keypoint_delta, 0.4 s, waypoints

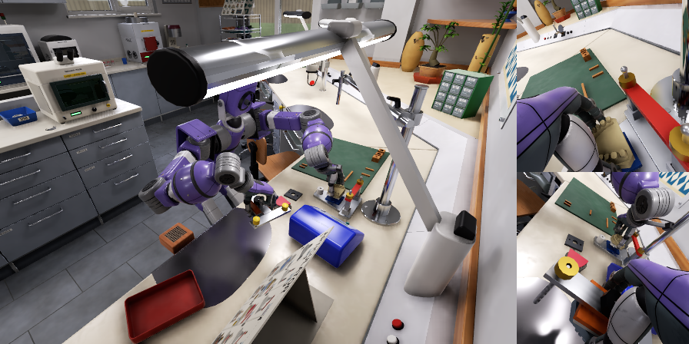R -5 558 632, 2 100 -5, 85 1 53, 59, tips 15 10 124, 24 83 126, 6 87 126, -10 43 56. L 306 627 826, 16 98 -12, -63 0 -78, 54, tips 16 -13 124, 24 -86 125, 6 -80 125, -11 -43 55. Base. Camera 690, -1 54 84, 100 2 0

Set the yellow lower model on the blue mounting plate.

R500498500513500509487499493t503537491i497479497m501481496r500500500 L501503499509500510490501488t503470493i498515499m500515496r500500500 B500500500
